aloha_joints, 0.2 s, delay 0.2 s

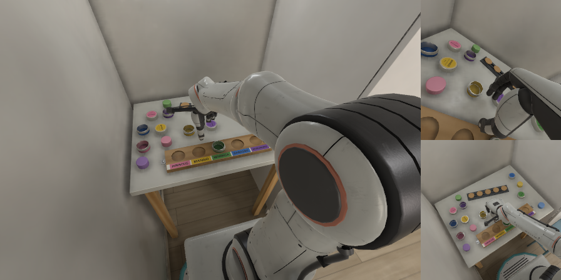R joints -6 -5 125 -28 30 22, 571 37 68, -2 -1 -100, 99 -15 -2, 64, tips 21 24 177, 34 109 178, 9 109 178, -14 58 93, -31 56 84. Torso joints 417. Camera 17 137 622, 65 -17 -74, -25 -97 0
[-0.100, -0.091, 2.186, -0.490, 0.531, 0.387, 0.47, 0.021, 0.024, 0.177, 0.034, 0.109, 0.178, 0.009, 0.109, 0.178, -0.014, 0.058, 0.093, -0.031, 0.056, 0.084, 0.417]

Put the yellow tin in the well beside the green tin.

[-0.168, 0.078, 2.030, -0.555, 0.525, 0.496, 0.47, 0.021, 0.024, 0.177, 0.034, 0.109, 0.178, 0.009, 0.109, 0.178, -0.014, 0.058, 0.094, -0.030, 0.056, 0.083, 0.417]
